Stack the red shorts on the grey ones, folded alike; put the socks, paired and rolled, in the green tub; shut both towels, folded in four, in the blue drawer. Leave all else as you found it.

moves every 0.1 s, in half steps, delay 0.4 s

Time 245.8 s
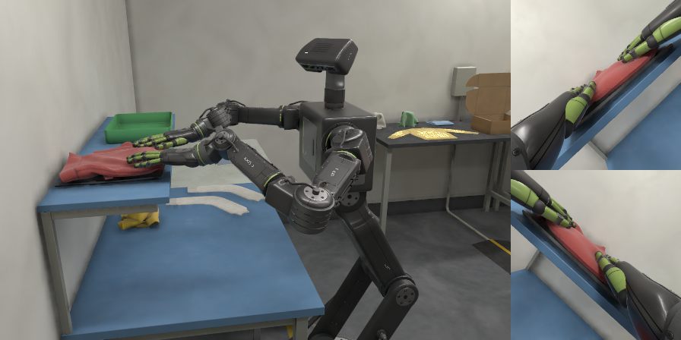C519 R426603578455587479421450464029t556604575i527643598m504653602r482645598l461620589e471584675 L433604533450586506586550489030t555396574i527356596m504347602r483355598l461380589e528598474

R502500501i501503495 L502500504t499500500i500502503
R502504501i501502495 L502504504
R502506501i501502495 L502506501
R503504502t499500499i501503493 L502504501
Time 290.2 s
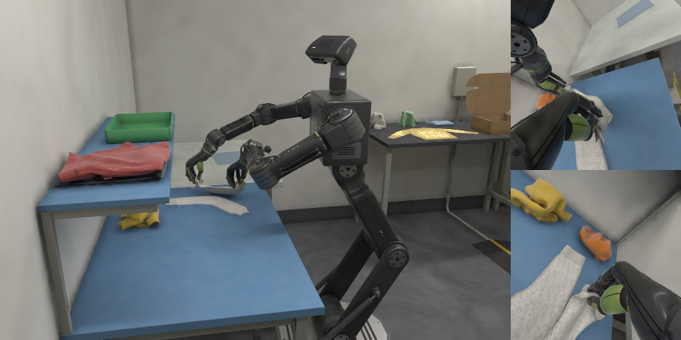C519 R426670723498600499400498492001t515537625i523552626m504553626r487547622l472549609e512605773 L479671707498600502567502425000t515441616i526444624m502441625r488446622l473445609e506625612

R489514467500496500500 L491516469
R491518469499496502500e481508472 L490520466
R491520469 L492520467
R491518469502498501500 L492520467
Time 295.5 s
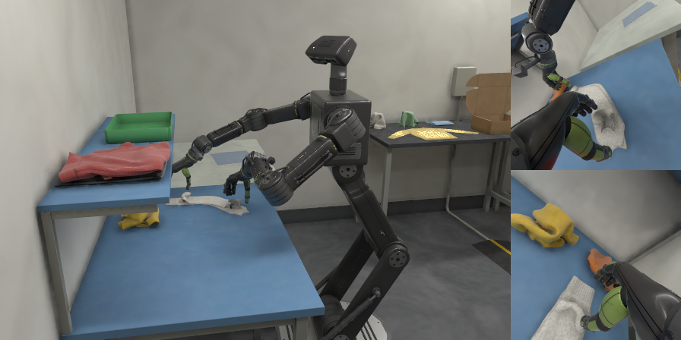C519 R410669706488599498402488485074t514502624i521591625m504591625r487592622l473590609e500607757 L480671677493599509566511426075t515498624i521408625m504408625r487408622l472407608e514626579

hold
hold
hold
R505506494501500498500t501502500i500498500m500498500r500497500l500502500 L490506510500502497500t500496500i500502500m500501500r500501500l500501500
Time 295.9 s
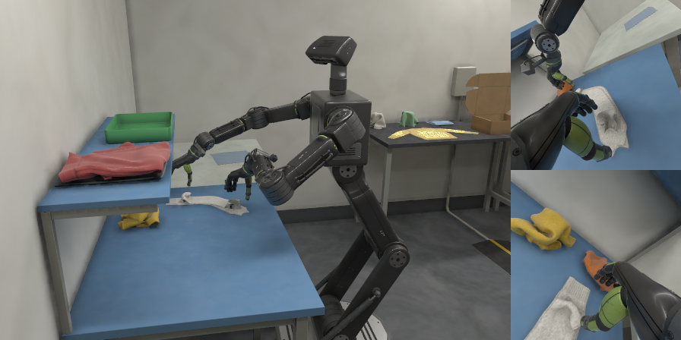C519 R411666707487599498402486485074t514502624i521591625m504591625r487592622l473590609e501606760 L481668676490599510566514426075t515498624i521408625m504408625r487408622l472407608e514625577

R508514489502500494500t501505500i500495500m500495500r500495500l500499500 L480514520496502495500t501487501i500507501m500504500r500503500l500503501
R511520488502500494500t501513501i500493501m500497500 L477516525495500496500t500494500i500503500m500502500
R511518488502500494500t500506500i500495500m500496500r500496500l500496500 L478518524495498496500t501481499i500510500m500506500r500504500l500501500
R511518488500500493500t500510500i500495500r500496500 L478518524495500496500t500498500i500500499m500502500
R511516488500500493500t501519497i500489499m500493499r500495500l500496500 L480516525495500496500t501485498i500508499m500507499r500504500l500501500
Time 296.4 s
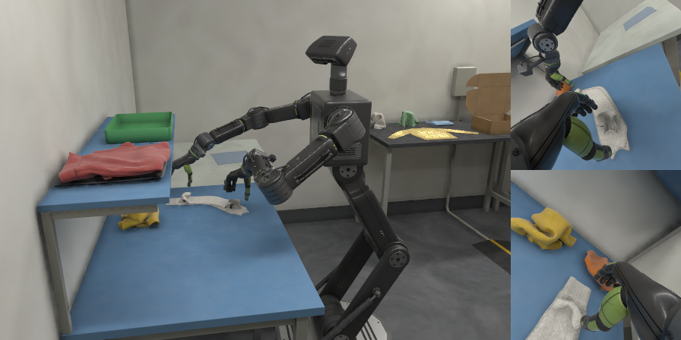C519 R411667707487599498402487485073t515503624i521591625m504591625r487592622l473590609e501606759 L480668677491599510566513426074t515498624i521409625m504408625r487408622l472407608e514625579

R511516488502500494500t500501500i500498500m500499500r500496500 L478516524495500496500t499509500i500499500m500502500l499499499
R509516487502500494500t500511499i500492500m500494500 L479516522496500495500l499499499
R507518490t499489501i500504500m500499500 L488516513497500498500l499496499
R505520496m500498500 L498516503l499497499
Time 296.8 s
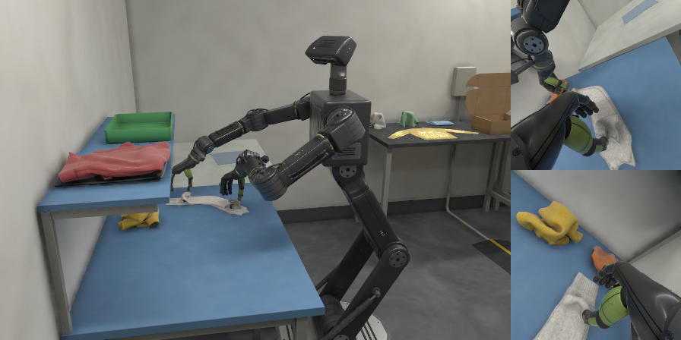C519 R414672704493600499401493485056t515514624i521583625m504586625r487585622l473586609e500608757 L474673683495600505566507425053t516483625i521416625m504414625r488413622l473414610e510625587

R504520498500500500500 L503518500500500500500i500499500l499496499
R505518496 L502518497
R504518495 L502518497l499497499
R502518497501500498500 L501516498
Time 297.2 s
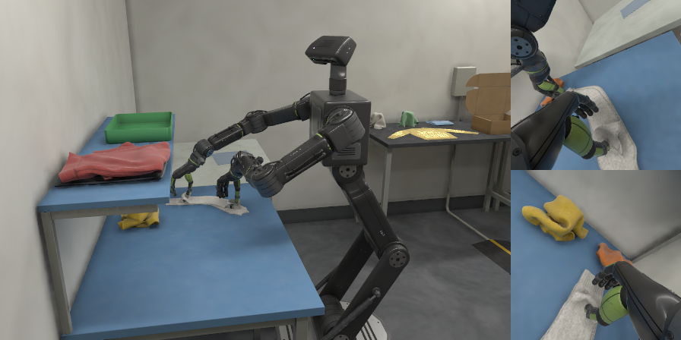C519 R415676702497600500401497485045t515519624i521578625m504581625r487582622l473584609e499610754 L470677688498600502566503425059t515490624i521416626m504416625r488415622l473416611e508624594

L503510500498500499500l500498499
R503500500500500500500 Ll500498499
Ll499496499
Ll499497499
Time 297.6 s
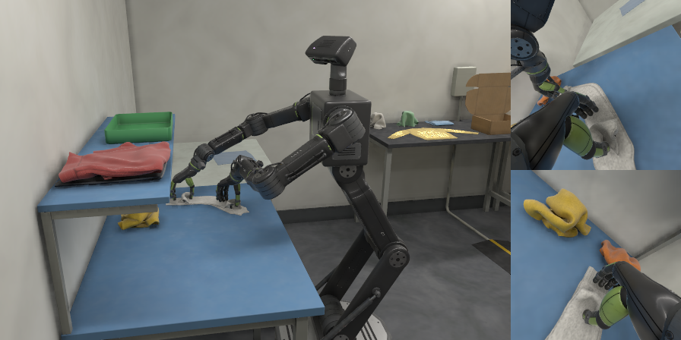C519 R415681702497600500401497485054t515512624i521582625m504581625r487582622l473584609e500612753 L470682687498600502566503425060t515491624i521416626m504416625r488415622l473415610e509627594

Ll499496499
L501500498
L501502498l500497499
Ll500498499
Ll499498499
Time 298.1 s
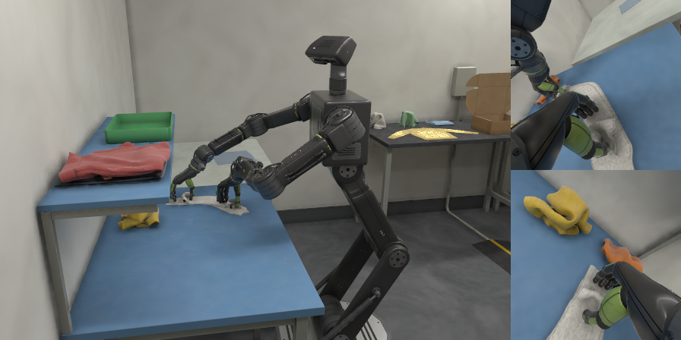C519 R415682702497600500401497485054t515512624i521582625m504581625r487582622l473584609e500613752 L471683688499600501566502425061t515491624i521416626m504416625r488415622l473415610e509627595

Ll499497499
Ll499498499
L502500497l499497499
L502502497l500497499
L501504498l499496499
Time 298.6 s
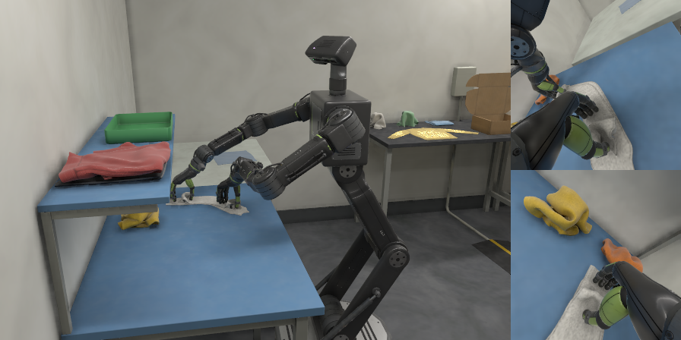C519 R415682702497600500401497485054t515512624i521582625m504581625r487582622l473584609e500613752 L470683688499600501566502425061t515491624i521416626m504416625r488415622l473416611e509627595

hold
hold
Ll499497499
hold
hold
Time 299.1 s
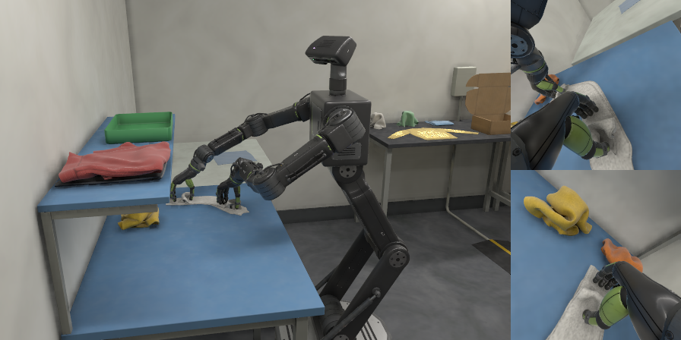C519 R415682702497600500401497485054t515512624i521582625m504581625r487582622l473584609e500613752 L470684687499600501566502425061t515491624i521416626m504416625r488415622l473416611e509628595

L502500497
L502502497l500497499
L503502500
Ll500497499
Ll499496499
L502500497t501499500
Rt500501500r500496500l500496500 Lt501502500i500497500m500497500r500498500l499495499
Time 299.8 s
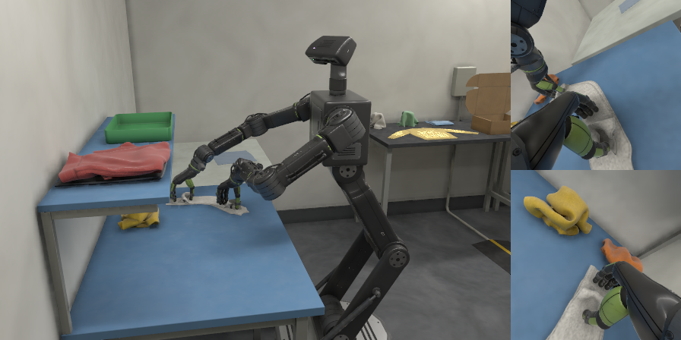C519 R415682702497600500401497485054t515512624i521582625m504581625r487582622l473584609e500613752 L470684687499600501566502425061t515491624i521415626m504416625r488415622l473416611e509628595

Rt501509500i500496500m500498500r500494500l500494500
Rt500505500i500495500m500496500r500496500l500496500 L505500496t501506500i500495500m500494500r500495500l500495498
Rt501513499i500493500r500496500l500497500 L507500493i500495500m500494500
Rt500502500i500496500m500496500l500498500 Lt500508499i500493499m500492500r500495500l500495498
Rt500506499i500497500m500498500r500495500l500495500 L506500495t500507499i500494499m500493500l500497499
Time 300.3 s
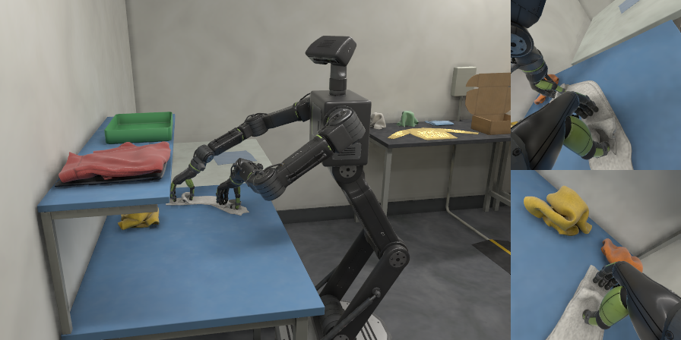C519 R415682702497600500401497485054t515512624i521582625m504581625r487582622l473583609e500613752 L470685687499600501566502425061t515491624i521415626m504415625r488415622l473414610e509628595

Rt501516496i500491498m500494499r500495500l500495500 L506498495t500508499i500493499m500492500r500495500l500496499
Rt500501500i500499500m500499500l500496500 L505498494t500503500i500495500
Rt501512498i500493499m500496499r500497500l500497500 L505498494t500502501m500493500r500495500l500496498
Rt499493503i500500502m500497501 L506498495i500500501
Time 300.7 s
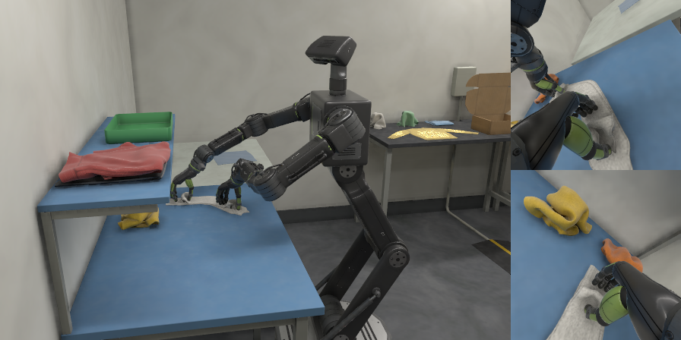C519 R415682702497600500401497485039t516522624i521575625m504577625r487576622l473578609e500613752 L471685687499600501566502425072t515496624i521409625m504409625r487410622l473409608e510628594

Rt499498502i500498501r500497500l500497500 L506498495t500503501i500499501m500495500r500496499l500496498
Ri500499501m500497501 L506498495
Rt500501500i500495500m500495500r500495500l500495500 L506498495t500504500i500497500m500495500r500495500l499494497
Rt500502500m500495500 L506500495
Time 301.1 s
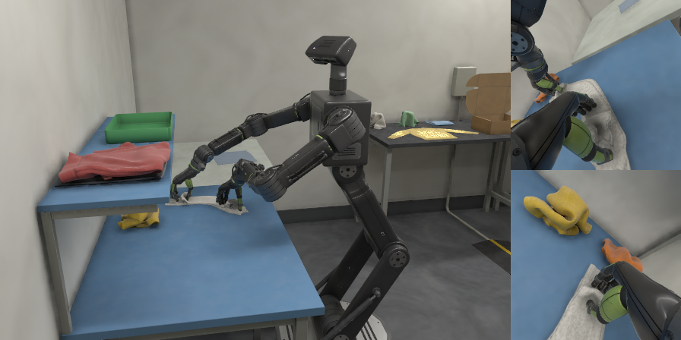C519 R415682702497600500401497485028t516529623i521571625m504574625r488571622l473573609e500613752 L472685686499600501566502425086t515503624i521402625m504402625r487405622l473404607e510628593

Rt501513497i500493498m500497499r500495500l500495500 L505500494t500504499i500496499m500495500r500495500l499495497
Rt502527490i499487495m500494497r500496500l500496500 L505498494
Rt503531487i499485494m500493497r500496500l500496500 L506498495t500506498i500495498m500495499r500496500l499494497
Rt501515494i500493498m500496499 L506498495t500504499i500497500l499494497
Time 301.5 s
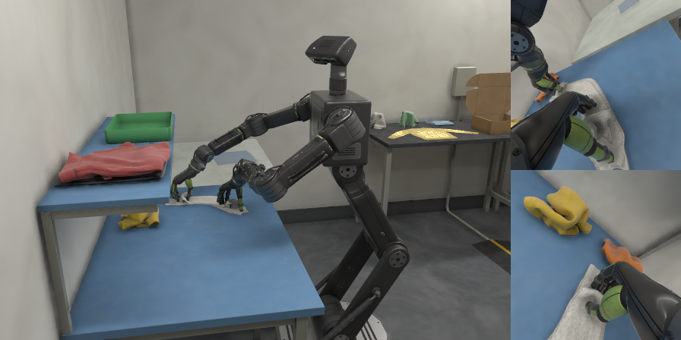C519 R415682702497600500401497485026t515527625i521568626m504569625r488568622l473570609e500613752 L473685685499600501566502425093t515506625i521400626m504397625r487400621l473403606e511628592

Rt501505499i500497500m500499501 Lm500498500
Rt500501500i500498500m500501501r500499500l500499500 L504498498m500500501
Rt500498501i500498500r500498500l500498500 Lm500503501
Rt500497501i500499500r500497500l500497500 Lm500504501
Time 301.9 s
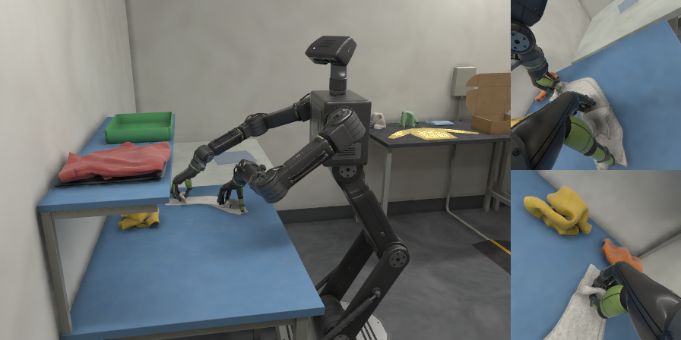C519 R415682702497600500401497485002t516543620i521559623m504563623r488562622l472564609e500613752 L474685684499600501566502425096t515510624i521396624m504391625r487395622l473400605e511629591

Rt500496502i500500501 Lm500505500
Rt500496502i500501501 Lm500504500
Rt500496502m500500501 Lm500504500
hold
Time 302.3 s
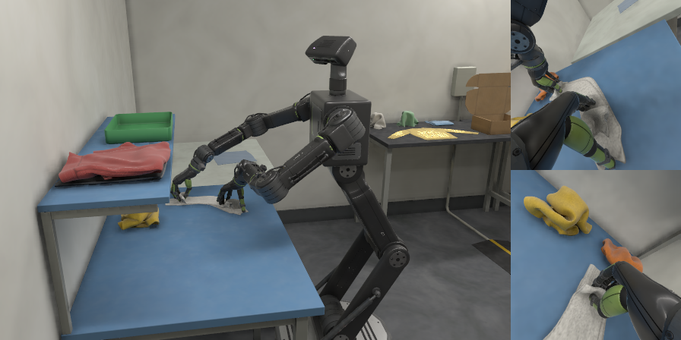C519 R415682702497600500401497485004t516542621i521560624m504563624r488560622l472562609e500613752 L474685683499600501566502425096t515513623i521395624m504389625r487393622l472395602e511629591

Rr500499500l500499500
Rm500499500
hold
Rr500499500l500499500
hold
Lm501501501
hold
Lm500500501
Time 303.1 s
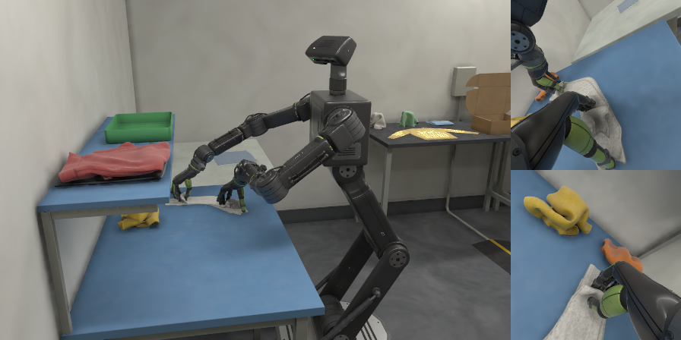C519 R415682702497600500401497485010t515536624i521560625m504563625r488557622l472558609e500613752 L474685683499600501566502425096t515513623i521395625m504394625r487393622l472395602e511629591

hold
L501500498
Rt500504499i500498500m500499500
Rt500509497i500495499m500497499
Rt501513496i500493498m501496499
Ri500494498r500499500l500499500
hold
Rt501509497i499494498m500498499 Lm500500499
Rm500497499r500499500
hold
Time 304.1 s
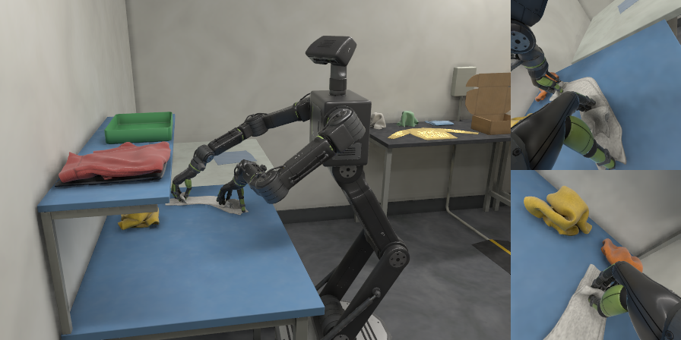C519 R415682702497600500401497485003t515541623i521558625m504561625r488556622l472558609e500613752 L474685683499600502566502425096t515513623i521395625m504394626r487393622l472395602e511629591

Rl500499500
hold
R501492498500500503500e498494499
R501482498500500507500i500493498e501490508
R503476500497500510500 Lm500500501
R504476501497500510500
R503476500499500509500t501510497r500499500
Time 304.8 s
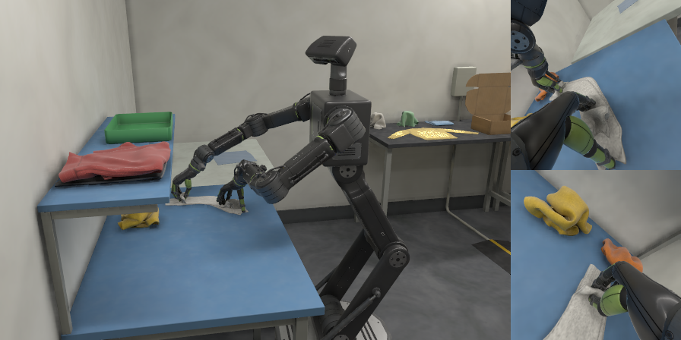C519 R415682702497600500401497485002t516541623i521558625m504559624r488555622l472556609e500613752 L474685683499600501566502425096t515513623i521395625m504394625r487393622l472395602e511629591

R501476498499500509500
R503480500498500513500t501510496 Lm500501500
R504484501499500519500m500497499l500499500
R506486499499500522500t501510496 Lm500502500
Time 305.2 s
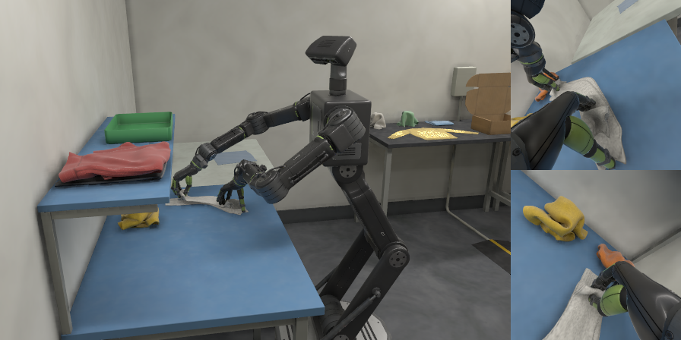C519 R415678702490599498402490485002t516541623i521558625m504559624r488555622l472556609e501611755 L474685683499600501566502425096t515513623i521395625m504393625r487393622l472395602e511629591

R506484499496500522500
R507486500495500524500
R506486499497500525500
R506486499498500523500
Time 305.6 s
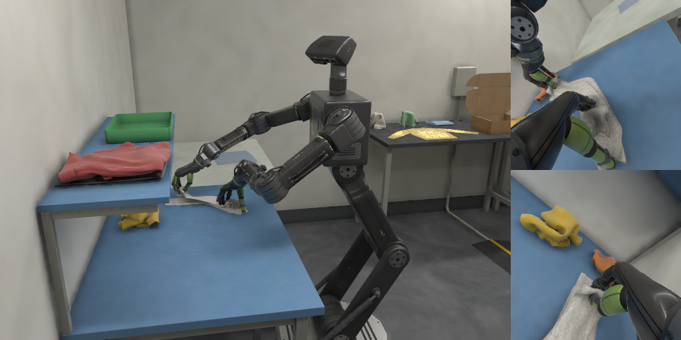C519 R415674702479598497403479485002t516542623i521558625m504559625r488554622l472556609e503612759 L474685683499600501566502425096t515513623i521395625m504393625r487393622l472395602e511629591

R506486499496498522500
R503492500496500522500
R501502498497500525500 Lm501502501
R501506496496500526500e523540492
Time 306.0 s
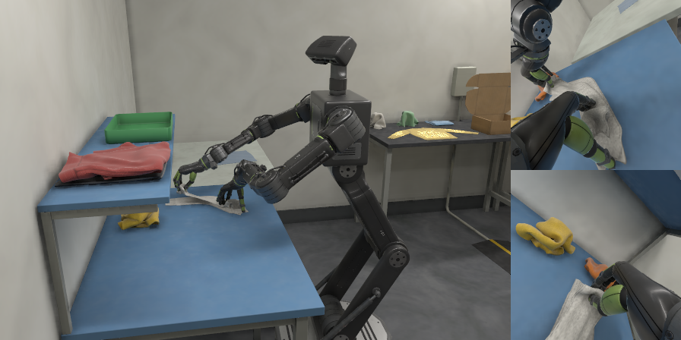C519 R415671702462592495409462486002t516542623i521558625m504559625r488554622l472555609e508617763 L474685684499600501566502425096t515513623i521395625m504393625r487393622l472395602e511629591

R498508499496500526500
R498506499497500528500
R500508497497500528500 L504498498500500500500
R500506497498500520500
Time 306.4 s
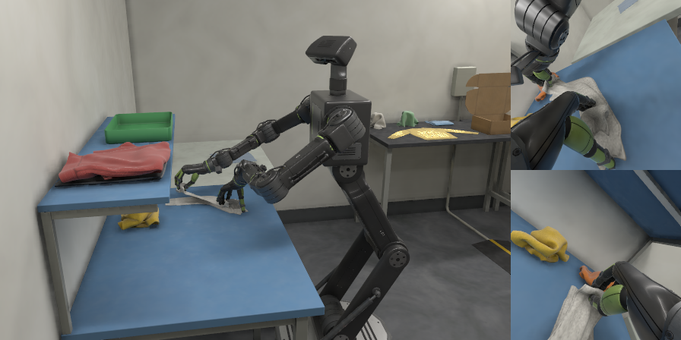C519 R415670702446584492417446487002t516542623i521558625m504559625r488554622l472555609e513624764 L474685683499600501566502425096t515513623i521395625m504393625r487393622l472395602e511629591

hold
Lm500502500
hold
hold
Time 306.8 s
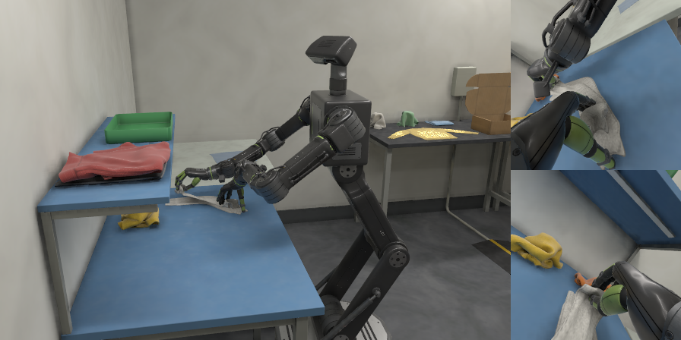C519 R414672702432572490429431489001t516542623i521558625m504559625r488554622l472555609e519633761 L474685683499600502566502425096t515513623i521395625m504393626r487393622l472395602e511629591

Lm500502500
hold
hold
hold
Lm500501500
hold
hold
hold
Lm501500500
hold
hold
hold
Lm500501500
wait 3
Lm500500501
hold
Rt501513495i499490497m500496499
R507502500501500498500t503525488i499484494m500492497
R512508501502500494500t505535478i498477489m500489495
R512510501501500491500t505536478i498476489m500489495r500499500 Lm500502500
R512510501500500493500
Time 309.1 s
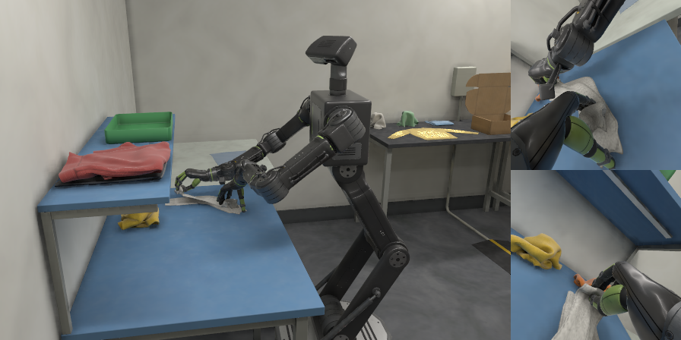C519 R414672702430571490430429490001t516542623i521558625m504559625r488554622l472555609e520635760 L474685683499600502566502425096t515513623i521395625m504393626r487393622l472395602e511629591

R513512502500500493500m501489495l501499500
R513512502501500491500t505535478i496475488m501488494r500499500
R512508501501500491500r500499500
R510508500501500491500r500499500l500499500
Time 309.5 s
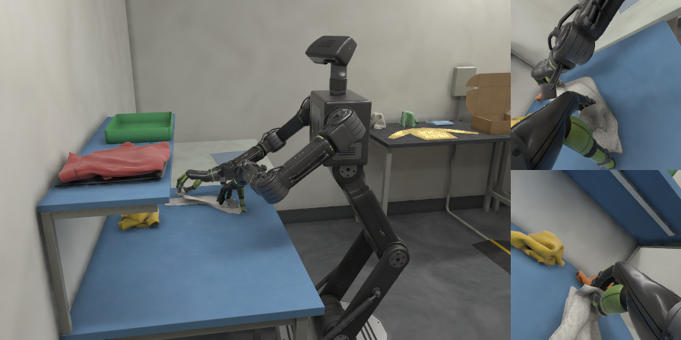C519 R415674703433574490427433489000t516545622i524558626m503558625r488554622l472555609e520635761 L474685683499600502566502425096t515513623i521395625m504394626r487393622l472395602e511629591

R508508499502500487500t504526485i498479491m501491496r500501500l500501500
R503504500504500484500t501506497i499491497m501497499r500505500l499505500
R498498499503500482500t500490502i499501499m501503500r500509500l499509500
R500500497502500480500t499487502i498502499e472466502
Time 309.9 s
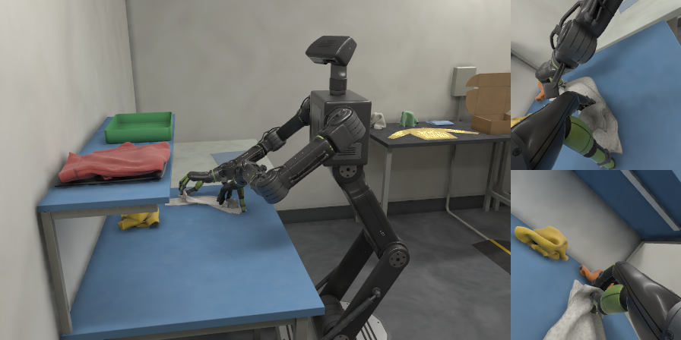C519 R418677703438578491423437489000t515546622i522559626m503558625r488552622l473554609e521634762 L474685683499600502566502425096t515513623i521395625m504394625r487393622l472395602e511629591

R501500498502500480500t499482502i499507499m501508500r500509500l500508500
R500498500504500481500t499488501i499505500m500504500r500504500l501504500 Lm500500499
R497498498503500485500t500492500i500507500m500506500r500506500l501507500
R495496496501500488500t500496500m500504500r500505500
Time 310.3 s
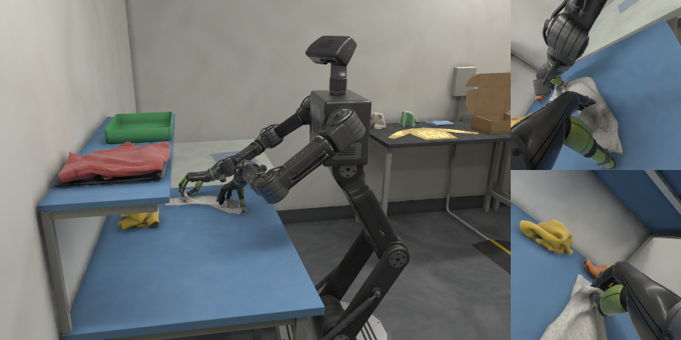C519 R418679703448585492416448487003t515541623i521559625m504559625r488558622l472560609e518630763 L474685683499600502566502425096t515513623i521395625m504394625r487393622l472395602e511629591

R495496496503500490500t500495500i500505500m500505500r500506500l500506500
R495496496503500490500t500493500i500505500m500505500r500505500l500505500 L501498498m500500501
R495496496501500491500t501492500i500505500m500505500r500505500l500505500
R496496499501500491500t501492500i500505500m500505500r500505500l500505500
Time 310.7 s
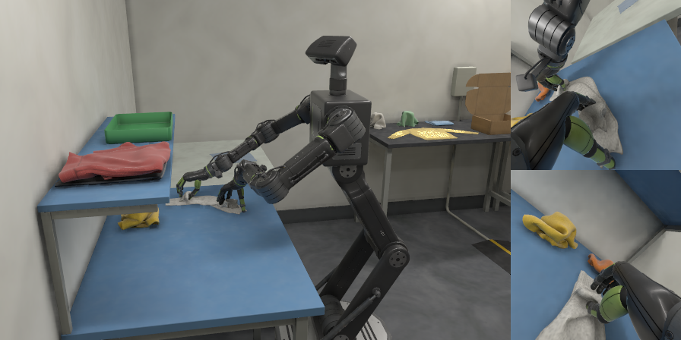C519 R418680703460591494410459486023t515527624i521566625m504565625r488566622l473568609e512624763 L474685683499600501566502425096t515513623i521395625m504394625r487393622l472395602e511629591

R496496499501500491500t501492500i500504500m500504500r500504500l500504500
R495496496503500490500t500491500i500505500m500505500r500505500l500505500
R495498496503500490500l500504500
R495496496500500490500t500492500i500505500m500505500r500505500l500505500
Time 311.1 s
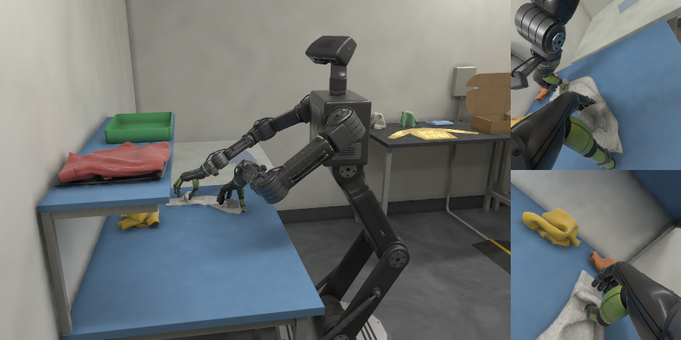C519 R417680703466594495407465486034t515522624i521571625m504571625r488571622l472573609e509620761 L474685683499600501566502425096t515513623i521395625m504393625r487393622l472395602e511629591

R496496499500500490500r500504500
R494492498501500491500t500495500i500503500m500504500r500504500l500503500
R494484501503500490500t500498500r500502500l500502500
R493472503503500490500t500502500i500502500m500502500r500502500l500502500
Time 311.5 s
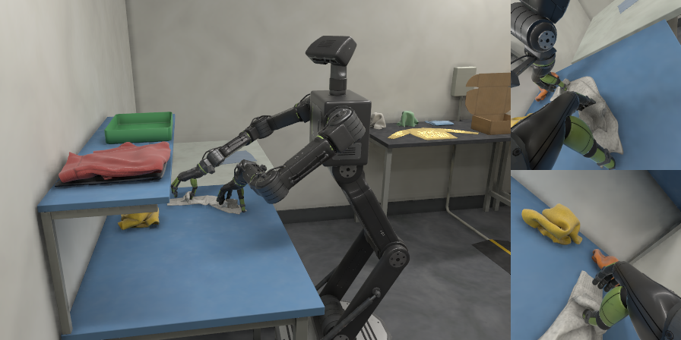C519 R415680703474597496405474485050t515512624i521577625m504577625r488577622l472580609e506617760 L474685683499600502566502425096t515513623i521395625m504394625r487393622l472395602e511629591

R492464504501500491500t500504500e482466494
R492464504501500491500i500502500m500502500r500502500l500502500
R491464506503502490500
R492468504501500488500
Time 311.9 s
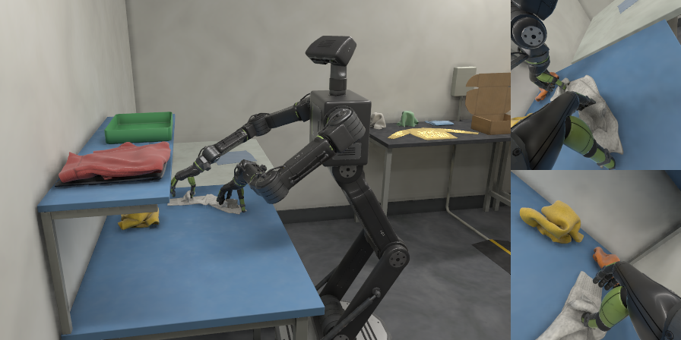C519 R414678703482598497403482485058t515507624i521580625m504581625r487582622l472583609e503614758 L474685683499600502566502425096t515513623i521395625m504394625r487393622l472395602e511629591

R496478502
R500488500501500498500
R503496500
hold
